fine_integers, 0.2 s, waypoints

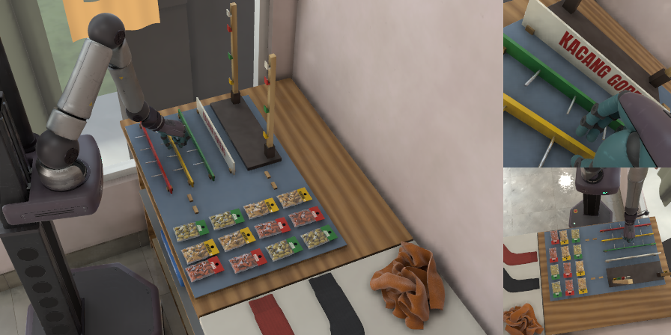R 388 283 46, 0 0 -100, 98 22 0, 22, tips 15 28 125, 24 64 126, 6 66 125, -10 40 66, -21 39 60. Base. Camera 360 -1272 1501, 14 69 -72, 98 -18 1
38850,28287,4572,-19681,-24487,51,2216,1492,2750,12474,2417,6369,12590,604,6563,12545,-983,4040,6620,-2147,3943,5951,0,0,0

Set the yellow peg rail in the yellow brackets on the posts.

38912,28289,3150,-19666,-24495,12,1118,1491,3317,12479,2417,5658,12590,605,6051,12545,-983,4040,6630,-2158,3949,5905,-7,-7,0
